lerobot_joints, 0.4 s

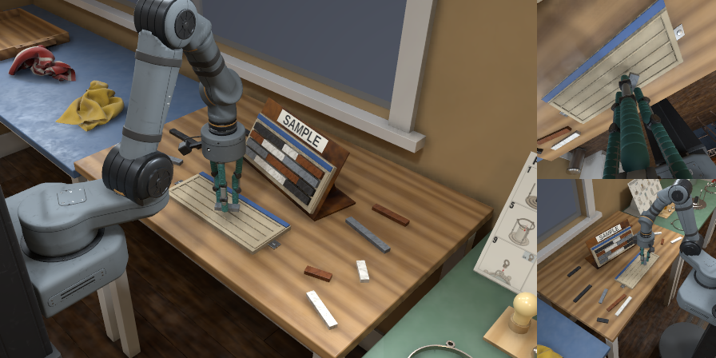R joints 23 -33 16 136 -10 33 -5, 454 -24 62, 0 -2 -100, 14 -99 1, 29. Torso joints 741. Base. Camera -255 -853 875, 59 57 -57, 70 -71 1
{"j1.pos": 23.1, "j2.pos": -32.6, "j3.pos": 15.6, "j4.pos": 135.8, "j5.pos": -10.3, "j6.pos": 33.4, "j7.pos": -5.3, "grip.pos": 23, "t1.pos": 740.5, "forward.pos": 0.0, "left.pos": 0.0, "turn_left.pos": 0.0}

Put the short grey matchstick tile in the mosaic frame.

{"j1.pos": 12.3, "j2.pos": -31.4, "j3.pos": 14.9, "j4.pos": 137.0, "j5.pos": -8.8, "j6.pos": 32.8, "j7.pos": 21.1, "grip.pos": 15, "t1.pos": 740.5, "forward.pos": 0.0, "left.pos": 0.0, "turn_left.pos": 0.0}
